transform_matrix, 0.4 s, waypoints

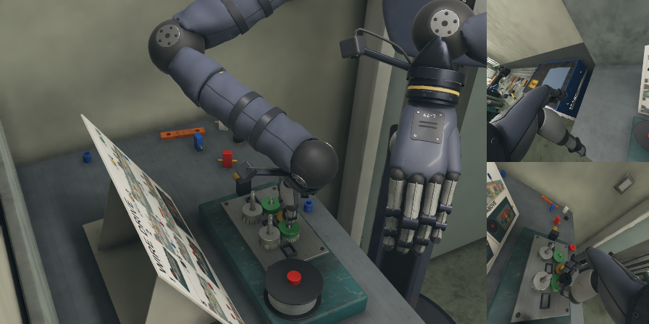R 282 -247 994, -1 0 -100, -95 -31 1, 21, tips 15 28 124, 23 64 125, 6 65 125, -10 43 56, -22 42 51. L 503 -78 1239, 0 0 -100, -100 0 0, 96, tips 15 12 123, 21 -106 124, 4 -106 125, -13 -107 122, -28 -104 102. Camera 1074 -126 1739, -76 -20 -62, -26 97 0
right matrix: 0.309 -0.951 -0.005 0.282 -0.951 -0.309 -0.002 -0.247 0.000 0.006 -1.000 0.994; gripper: 0.021; thumb: 0.015 0.028 0.124; index: 0.023 0.064 0.125; middle: 0.006 0.065 0.125; ring: -0.010 0.043 0.056; little: -0.022 0.042 0.051
left matrix: 0.000 -1.000 0.000 0.503 -1.000 0.000 0.000 -0.078 0.000 0.000 -1.000 1.239; gripper: 0.096; thumb: 0.015 0.012 0.123; index: 0.021 -0.106 0.124; middle: 0.004 -0.106 0.125; ring: -0.013 -0.107 0.122; little: -0.028 -0.104 0.102

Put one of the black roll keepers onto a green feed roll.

right matrix: 0.309 -0.951 -0.005 0.281 -0.951 -0.309 -0.002 -0.248 0.001 0.005 -1.000 0.983; gripper: 0.005; thumb: 0.016 0.039 0.121; index: 0.023 0.057 0.123; middle: 0.006 0.059 0.123; ring: -0.010 0.044 0.055
left matrix: 0.009 -1.000 0.000 0.503 -1.000 -0.009 0.000 -0.078 0.000 0.000 -1.000 1.239
